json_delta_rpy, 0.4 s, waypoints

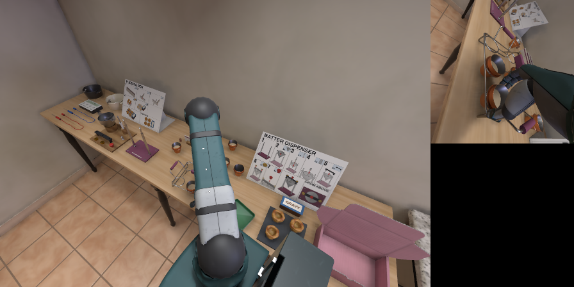R 346 -258 63, -10 -18 -98, 89 -46 0, 63, tips 15 6 124, 21 84 125, 4 85 125. Base. Head -52 45. Camera -10 109 935, 43 -56 -71, -79 -62 0

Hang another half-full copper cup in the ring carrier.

{"arm": {"position": {"x": -2.8, "y": -16.6, "z": 41.9}, "rotation": {"roll": 1.3, "pitch": -0.9, "yaw": -4.3}, "grip": 0.75, "thumb": {"thumb_x": 0.0, "thumb_y": -2.8, "thumb_z": 0.0}, "index": {"index_x": 0.0, "index_y": 6.0, "index_z": 0.0}, "middle": {"middle_x": 1.0, "middle_y": 5.0, "middle_z": 0.0}}, "head": {"pan": 0.1, "tilt": 0.0}}
